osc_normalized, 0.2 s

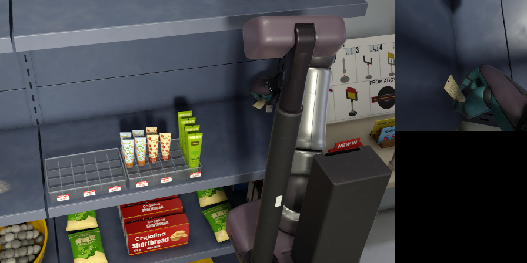R 640 -146 889, 37 -36 -85, 76 64 6, 12, tips 15 27 125, 15 64 126, 6 44 67, -10 40 59, -21 39 54. Base. Camera -769 577 1967, 74 -25 -62, -29 -96 4

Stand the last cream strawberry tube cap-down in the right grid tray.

[-0.082, 0.252, 0.047, 0.240, 0.078, 0.188, 1.00, 0.000, 0.000, 0.000, 0.000, 0.000, 0.000, 0.000, 0.000, 0.000, -0.006, 0.007, 0.004, 0.000, 0.000, 0.000, 0.000, 0.000, 0.000]
